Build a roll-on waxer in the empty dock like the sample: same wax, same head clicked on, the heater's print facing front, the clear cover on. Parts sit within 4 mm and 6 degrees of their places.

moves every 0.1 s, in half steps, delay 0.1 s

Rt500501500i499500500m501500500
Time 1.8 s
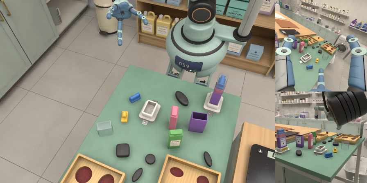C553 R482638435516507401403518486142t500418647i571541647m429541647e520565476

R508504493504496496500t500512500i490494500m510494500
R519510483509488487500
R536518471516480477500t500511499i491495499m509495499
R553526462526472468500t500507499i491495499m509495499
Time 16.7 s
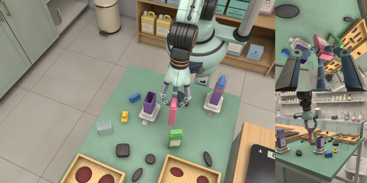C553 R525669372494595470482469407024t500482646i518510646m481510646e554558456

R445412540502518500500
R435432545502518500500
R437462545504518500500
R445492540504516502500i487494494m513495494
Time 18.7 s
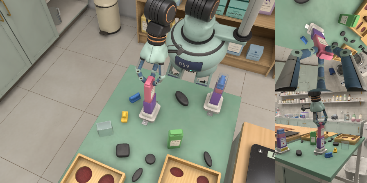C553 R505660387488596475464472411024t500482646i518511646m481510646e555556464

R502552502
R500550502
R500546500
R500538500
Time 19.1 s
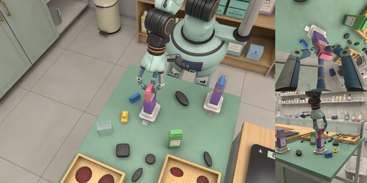C553 R505671387488596475464472411024t500482646i518511646m481510646e552558459

R500530502
R500518502
R500508500
R500504500
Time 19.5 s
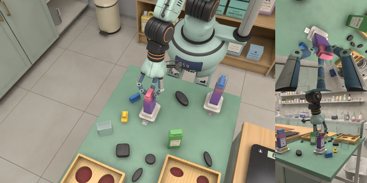C553 R505678387488596475464472411024t500482646i518511646m481510646e549559455

R500502500
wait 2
Rt500503498i492497497m507498497
R500500500t500501500i499500500m501500500
R500498500t500498500i502501500m498501500
R500496500t500496500i503502500m497502500
R500478500t500488500i509505500m491505500
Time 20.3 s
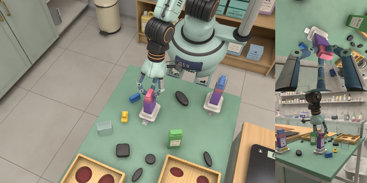C553 R505678387488596475464472411028t500481646i520512647m480511646e549559455

R498456500500498500500t500485501i512507500m488507500
R494446504502486500500i509505500m492505500
R489448509506472498500
R483464515508458497500i501501500
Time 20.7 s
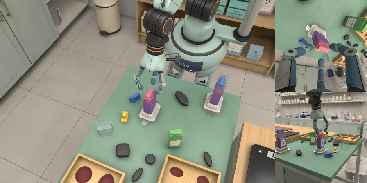C553 R504668388490596475471473408053t500466647i531517647m470517646e552558459

R479480520510444497500t500499500
R478498524512436499500
R476510524514432501500
R474522526514430501500
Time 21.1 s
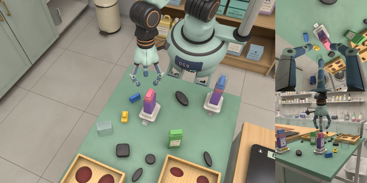C553 R500665393501598481511481402054t500465647i531518647m470518646e550558459

R474532526512428503500
R476544526512428505500
R478554526513430507500
R478572526511432509500
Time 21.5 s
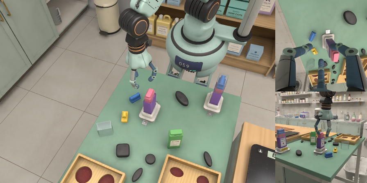C553 R495673399506600493561491421054t500465647i531518647m470518646e544561453

R480584524509436509500
R485586519505452508500
R491582513502468506500
R497566508502482504500
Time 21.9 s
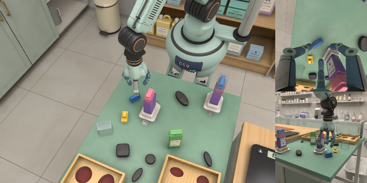C553 R490691404501600500588499452054t500465647i531518647m470518646e536566445

R498546502
R500524502500498502500
hold
hold
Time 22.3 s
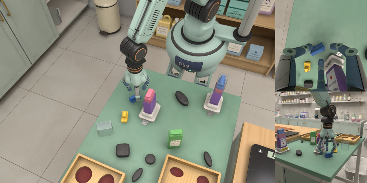C553 R490700404500600501591500457054t500465647i531518647m470518646e531570441

hold
R502506498t500506500i495497500m505497500
R506512496498502500500t500512500i489494500m510494500
R504518498t500512500i489494500
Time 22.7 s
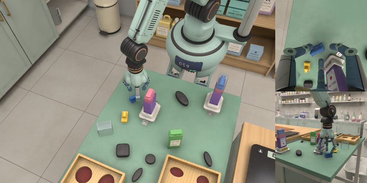C553 R490700404500600500590500457050t500468647i529517647m471516646e531570440

R502520500t500512500i489493500m510494500
R500516500t500512500i489493500m510494500
R500510498t500511500i490494500m510494500
R500506500t500506500i494497500m504498500
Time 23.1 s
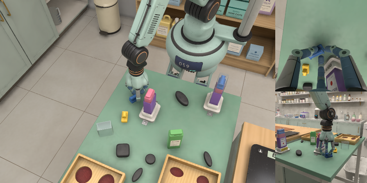C553 R491704404500600500590500457020t500483647i516509647m483510647e530572439

Rt500501500i496498500m502499500
Rt500504498i494497497m505497497
Rt500509496i490494494m511493494
Rt500512494i487492491m515491491
Rt500508496i492495495m510494495
hold
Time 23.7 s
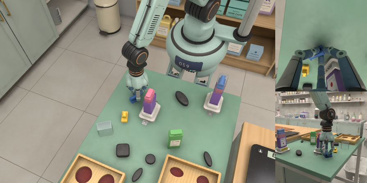C553 R491704404500600500590500457012t500487647i511507646m486508646e529572438

hold
R500472498
R500442498
R502412498500498500500
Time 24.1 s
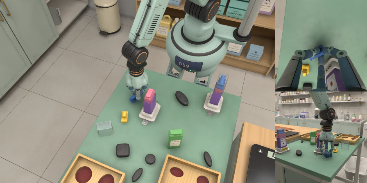C553 R491702404500600500590500457012t500487646i511507646m486508646e530571439

R506392494500494500500
R509376487500486500500i491495495m510493495
R516376479500478500500t500509496i490494495m511492494
R526392468500466500500t500510495i489494494m512491493
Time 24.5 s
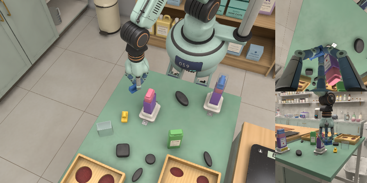C553 R492680402499600499592500461012t500487646i511507646m486508646e541563450

R533420459500456500500i488493493m513491492
R539458453500450500500
R538492451500448500500
R531512460500458498500t500509496i491495495m510492494
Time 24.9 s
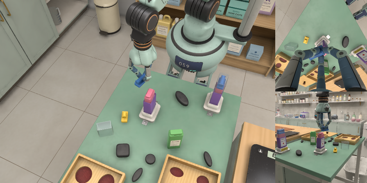C553 R499662394499600499600501491011t500487646i511506646m486508646e548559455

R522518472498472498500t500507496i493496496m508493495
R511512487498484500500
R504506496
hold
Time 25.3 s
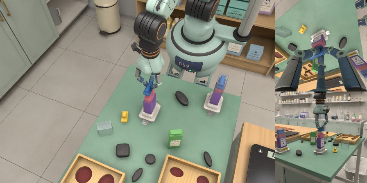C553 R504664388499600498599501515012t500487646i511506646m486508646e547561451

R500500500
R500500502
R502506502502498498500
R504512502504496498500
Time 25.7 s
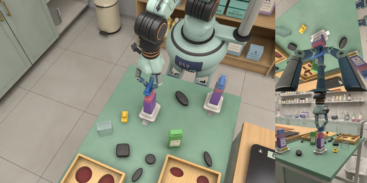C553 R504665388499600498599501515012t500487646i511506646m486508646e547561451

R502514500
R500510500
R500508500
R500506500
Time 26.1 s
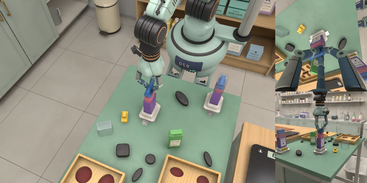C553 R505667388500600500599500517012t500487646i511506646m486508646e546561450

R500504500
hold
hold
Rt500504499i497498499m505496498
Rt500501500i499500500m501500500
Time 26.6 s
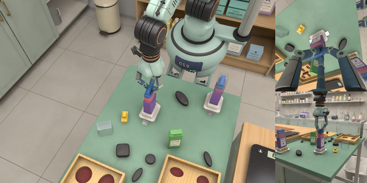C553 R505668388500600500599500517012t500487646i511506646m486508646e546562450

Rt500498500i502501500m498501500
R500502500t500496500i503502500m496502500
Rt500489500i510506500m491505500
Rt500476500i521512500m478513500
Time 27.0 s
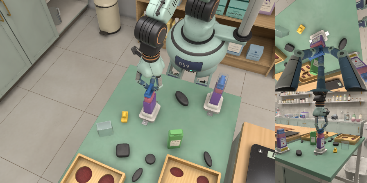C553 R505668388500600500599500517016t500484647i513507646m484509646e546562450

Rt500470500i527515500m474515500
Rm481511500
hold
Rm497502500
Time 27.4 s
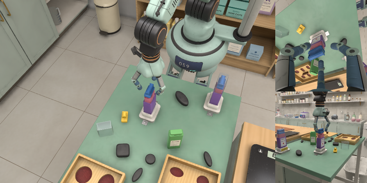C553 R505668388500600500599500517071t500456647i537521647m461522647e546562450

hold
hold
R500506496
R497518488
R497534482
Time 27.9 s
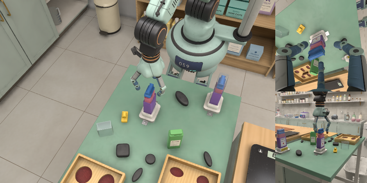C553 R505669388500600500599500517080t500452647i541524646m458524647e546562449

R497548482
R497558488
R500564496
R500558500
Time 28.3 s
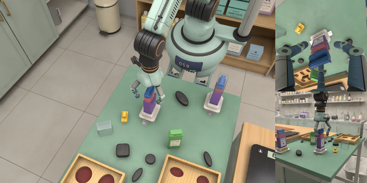C553 R504678384500600500599500517080t500452647i541524646m458524647e542565443

R500546500
R500532500
R500524502
R500520502
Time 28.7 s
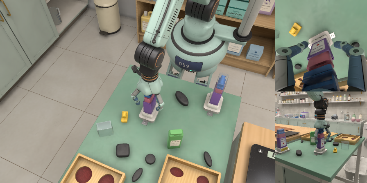C553 R504689384500600500599500517080t500452647i541524646m458524647e539569438

R500520500
R502522500
R502528500
R500532502
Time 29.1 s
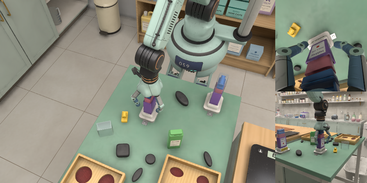C553 R504691384500600499599500517080t500452647i541524646m458524647e538570437

R500530502
R500530502
hold
hold
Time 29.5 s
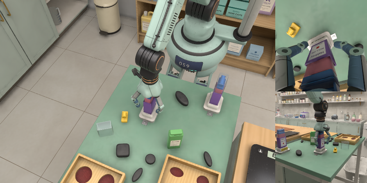C553 R503692384500600499599501517080t500452647i541524646m458524647e538570436

R502508502t500496500i503502500m497502500
R502480502
R500442500t500497500i503502500m497502500
R500406500
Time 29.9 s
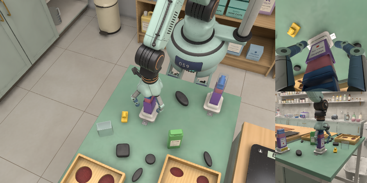C553 R504689384500600500599500517085t500449647i544525646m456525647e539570437

R498388500500502500500
R494384496500504500500
R485388491496510500500
R475400484494518502500
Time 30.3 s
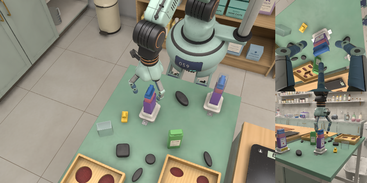C553 R503665384500600499599501514087t500448647i545526646m455526647e545563447

R458432477492528505500
R441468468488538507500
R429512459485548509500
R420544456485556513500
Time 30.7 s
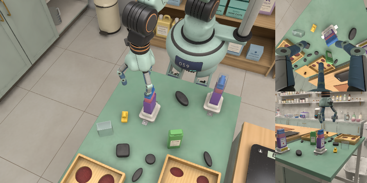C553 R492653378494600492599505490087t500448647i545526646m455526647e545562449

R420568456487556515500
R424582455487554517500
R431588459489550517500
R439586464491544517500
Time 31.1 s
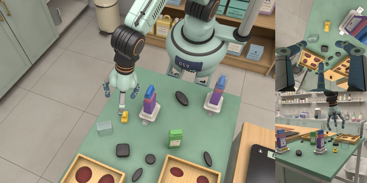C553 R475668368480597488586512450087t500448647i545526646m455526647e536569439

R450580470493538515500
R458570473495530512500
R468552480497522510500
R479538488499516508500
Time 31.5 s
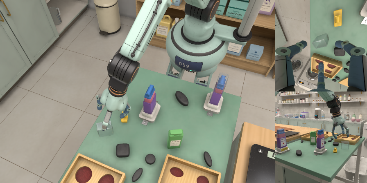C553 R464683362468594491568516429087t500448647i545526646m455526647e529579428

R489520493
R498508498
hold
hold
